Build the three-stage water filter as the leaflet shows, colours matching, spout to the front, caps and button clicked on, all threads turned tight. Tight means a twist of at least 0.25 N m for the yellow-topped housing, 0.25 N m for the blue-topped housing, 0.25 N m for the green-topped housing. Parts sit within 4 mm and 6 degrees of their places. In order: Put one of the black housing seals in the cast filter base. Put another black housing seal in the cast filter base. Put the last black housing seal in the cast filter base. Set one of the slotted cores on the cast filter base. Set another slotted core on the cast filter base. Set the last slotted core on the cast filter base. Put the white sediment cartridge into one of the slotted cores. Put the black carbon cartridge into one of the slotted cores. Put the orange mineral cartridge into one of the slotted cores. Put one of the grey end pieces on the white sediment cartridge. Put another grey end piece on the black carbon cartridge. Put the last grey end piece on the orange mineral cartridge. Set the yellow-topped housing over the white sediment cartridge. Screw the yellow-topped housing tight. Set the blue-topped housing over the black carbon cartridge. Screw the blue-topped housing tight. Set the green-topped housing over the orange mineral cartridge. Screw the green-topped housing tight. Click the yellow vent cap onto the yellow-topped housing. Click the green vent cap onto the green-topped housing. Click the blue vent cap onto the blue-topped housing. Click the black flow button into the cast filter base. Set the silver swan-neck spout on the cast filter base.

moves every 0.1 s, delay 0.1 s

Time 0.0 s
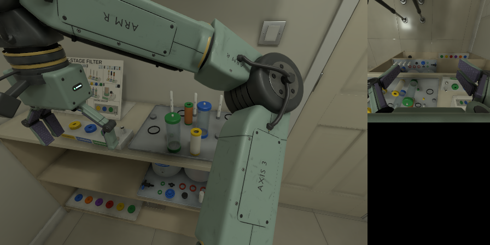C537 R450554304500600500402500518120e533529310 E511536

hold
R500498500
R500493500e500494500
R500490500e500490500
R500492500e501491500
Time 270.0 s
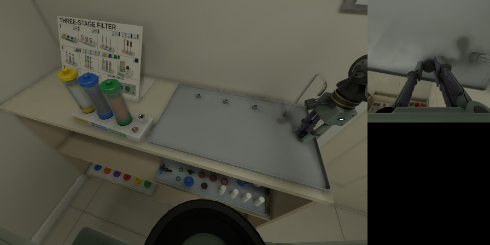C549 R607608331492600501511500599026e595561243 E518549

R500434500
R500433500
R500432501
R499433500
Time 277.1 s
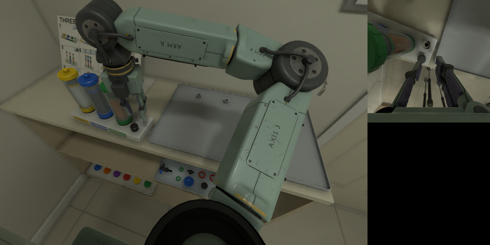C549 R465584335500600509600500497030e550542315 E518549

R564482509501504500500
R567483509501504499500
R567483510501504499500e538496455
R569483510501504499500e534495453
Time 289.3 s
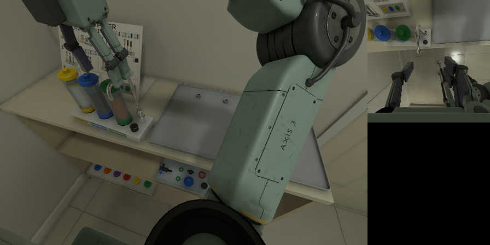C549 R461540316497599514593508464070e542522306 E518549

hold
hold
hold
hold
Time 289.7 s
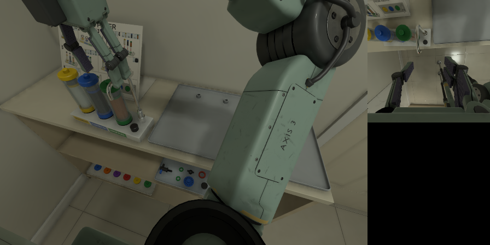C549 R461540316497599514593508464070e542522306 E518549

done
